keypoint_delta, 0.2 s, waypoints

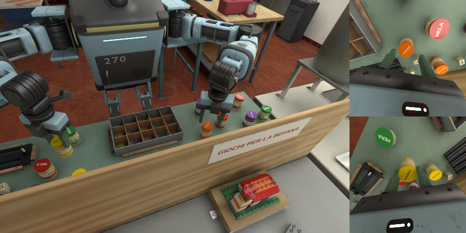R -340 506 362, 0 100 0, 98 0 -21, 44. L 169 532 504, -1 100 -1, 99 1 -16, 61. Base. Camera 631, 4 72 70, 100 -6 0

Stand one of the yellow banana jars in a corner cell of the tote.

R526471531509500501489500499 L500500500 B500500500
